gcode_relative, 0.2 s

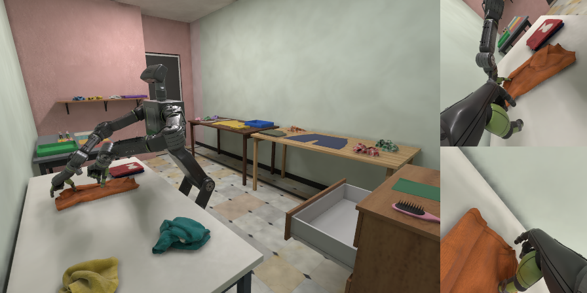R 614 -57 819, 0 -26 -96, 100 0 0, 59, tips 15 -4 124, 15 97 125, 6 43 74, -10 40 63, -21 39 59. L 455 205 926, 20 -8 -98, -14 98 -11, 17, tips 15 -24 125, 15 -69 125, 7 -44 74, -10 -40 66, -21 -39 60. Base. Camera 561 1328 1370, -58 -77 -27, -80 60 -2

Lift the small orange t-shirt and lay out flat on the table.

T1 G91 G1 X0.7 Y2.4 Z1.2 A0.3 B-0.1 C0.0 S59.0
T1 M100 (index) -0.3 -1.1 0.4
T1 M100 (ring) 0.0 0.0 1.3
T1 M100 (little) -0.4 -0.1 1.1
T2 G91 G1 X0.0 Y0.0 Z0.0 A0.0 B0.0 C0.0 S17.5
